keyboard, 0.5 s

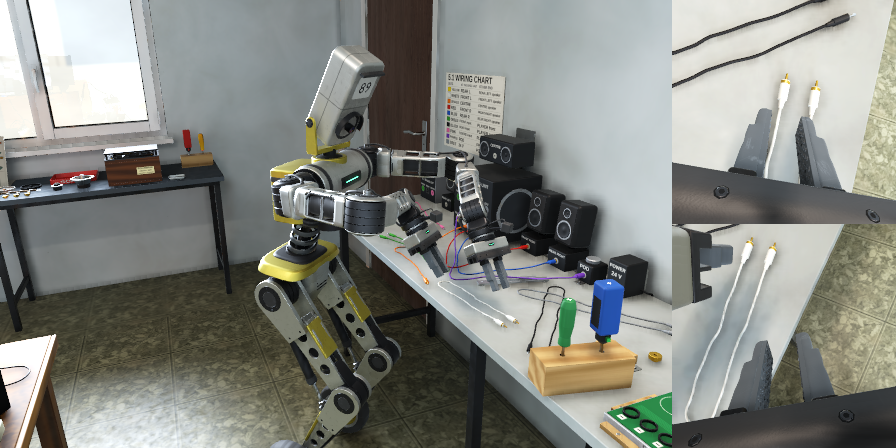R 256 579 1271, 47 82 -33, -57 0 -82, 23. L 406 616 1247, 24 82 -52, -90 0 -43, 23. Base. Camera 698, -1 33 95, 100 4 0

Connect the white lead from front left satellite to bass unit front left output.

L> d17 f40 s34
